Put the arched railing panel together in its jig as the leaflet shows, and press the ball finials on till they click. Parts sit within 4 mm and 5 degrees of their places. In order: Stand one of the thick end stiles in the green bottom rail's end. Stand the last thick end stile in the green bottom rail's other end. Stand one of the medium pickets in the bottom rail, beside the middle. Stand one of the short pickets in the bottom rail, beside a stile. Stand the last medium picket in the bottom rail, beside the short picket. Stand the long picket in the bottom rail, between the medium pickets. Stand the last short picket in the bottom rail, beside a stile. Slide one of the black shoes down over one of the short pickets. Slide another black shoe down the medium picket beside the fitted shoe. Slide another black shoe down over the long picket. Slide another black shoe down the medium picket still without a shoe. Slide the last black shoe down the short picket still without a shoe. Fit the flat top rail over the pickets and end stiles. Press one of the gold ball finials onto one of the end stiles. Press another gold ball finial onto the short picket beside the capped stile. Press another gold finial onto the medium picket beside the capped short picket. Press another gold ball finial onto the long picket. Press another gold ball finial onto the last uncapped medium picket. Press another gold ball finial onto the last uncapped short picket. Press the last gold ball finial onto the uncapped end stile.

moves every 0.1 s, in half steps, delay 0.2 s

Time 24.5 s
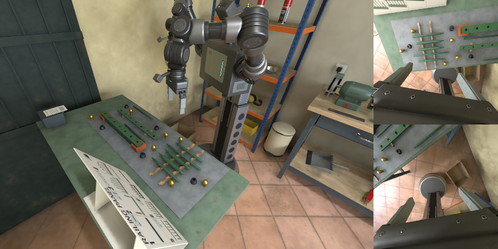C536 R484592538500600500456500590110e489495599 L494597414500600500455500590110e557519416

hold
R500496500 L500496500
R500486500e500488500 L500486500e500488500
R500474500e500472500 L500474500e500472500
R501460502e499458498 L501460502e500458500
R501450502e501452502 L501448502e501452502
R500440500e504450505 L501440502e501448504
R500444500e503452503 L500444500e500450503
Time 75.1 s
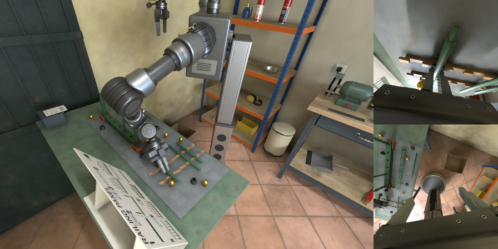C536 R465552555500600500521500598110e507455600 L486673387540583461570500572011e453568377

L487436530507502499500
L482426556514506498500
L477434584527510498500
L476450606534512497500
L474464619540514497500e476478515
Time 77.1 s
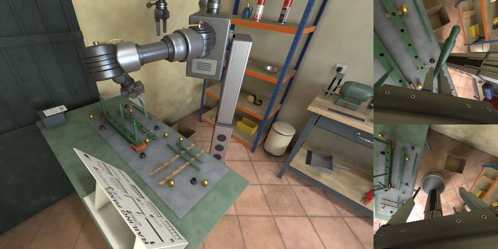C536 R465552555500600500521500598110e507455600 L444623467531588537592463510011e440544384

L388498548539514517500
L384514540540512518500
L386530531540512518500
L385540524538510520500
L391546518533508519500e480542547
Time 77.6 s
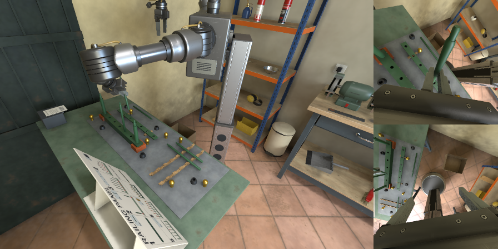C536 R465552555500600500521500598110e507455600 L417621480526575561596476488011e437547389

L394550516533508519500e475544559
L408550514529506517500
L424552511523504514500
L453548507514502509500
L481542503
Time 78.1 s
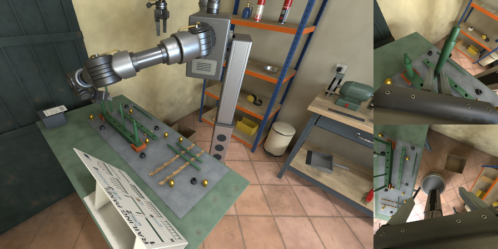C536 R465552555500600500521500598110e507455600 L394631483522560577597494477011e431557402

L498526501501500502500
L502510499
hold
hold
hold
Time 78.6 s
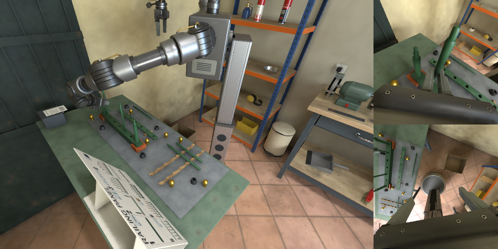C536 R465552555500600500521500598110e507455600 L388639484520556580597500476011e430564410

L500502500
L500506500
L503510500
L503512500
L500512500
L500512500
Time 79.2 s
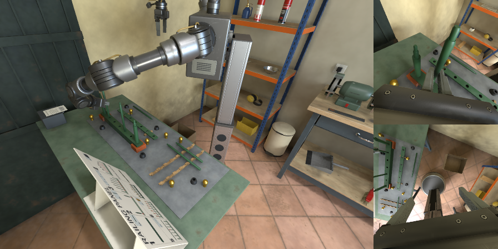C536 R465552555500600500521500598110e507455600 L388640484520556580597500476011e430565410

L500510500
L500512500
L500510500
L502512499
L502512499
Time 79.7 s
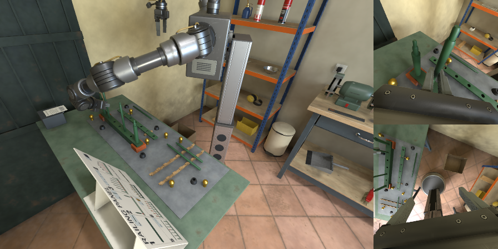C536 R465552555500600500521500598110e507455600 L388643485520556580597500476011e430567412

L500514500
L500512500
L500510500
L500510500
L500512500
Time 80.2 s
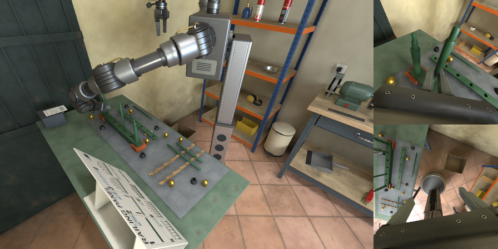C536 R465552555500600500521500598110e507455600 L388647484520556580597500476011e430569414

L500512500
L500512500
L500512500
L502512499
L502512499
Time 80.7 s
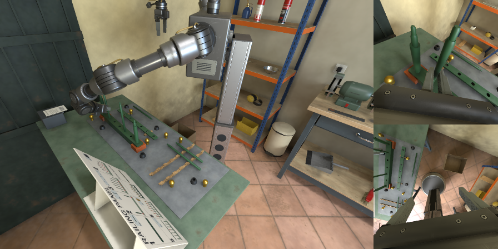C536 R465552555500600500521500598110e507455600 L388649484520556580597500476011e430571416

L500510500
L500510500
L500512500
L500500500
hold
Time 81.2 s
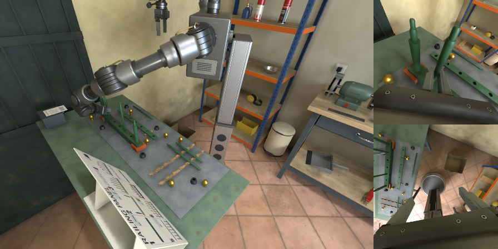C536 R465552555500600500521500598110e507455600 L388651484520556580597500476011e430572417

hold
hold
hold
hold
L500500500500500500513
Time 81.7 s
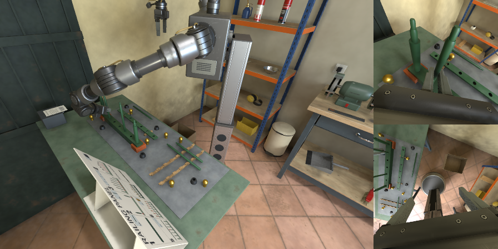C536 R465552555500600500521500598110e507455600 L388651484520556580597500476011e430572417

hold
hold
hold
hold
hold
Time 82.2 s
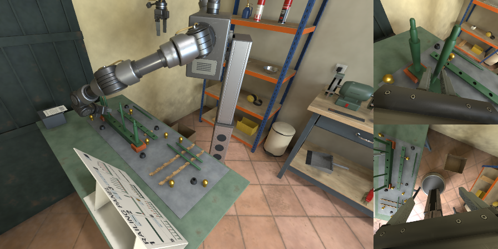C536 R465552555500600500521500598110e507455600 L388652484520556580597500476024e430572417

L499496493
L494486478
L490466461498502504500
L488440450499506514500
L488416450498512528500
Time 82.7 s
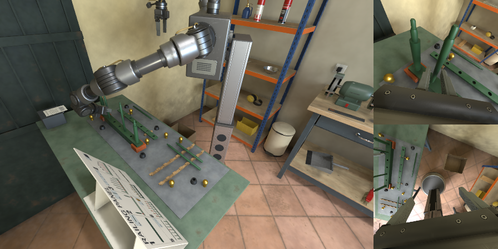C536 R465552555500600500521500598110e507455600 L387651483520556580597500476024e430571416

L490396464497520542500
L494390481494526553500
L503396497492530560500
L512416508492534563500
L524446521489536563500
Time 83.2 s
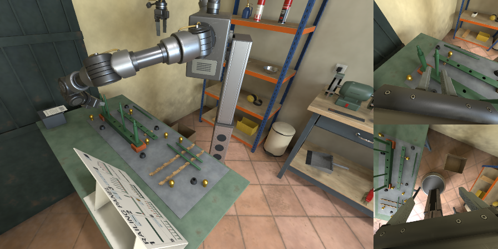C536 R465552555500600500521500598110e507455600 L385633474515561578592520466024e431554400

L535476531487536562503e508454479
L546500537486538560500
L553518542485538559500
L559532549482540558500
L563544554479540558500
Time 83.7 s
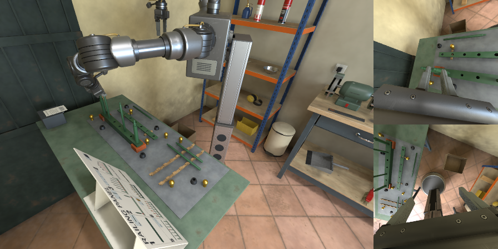C536 R465552555500600500521500598110e507455600 L391619478499573568552558438027e435540392

L567554555478542557500
L571562557477542555500
L571566557474542552500
L573570559473542551500e466540583
L571572560471542549500e467546598
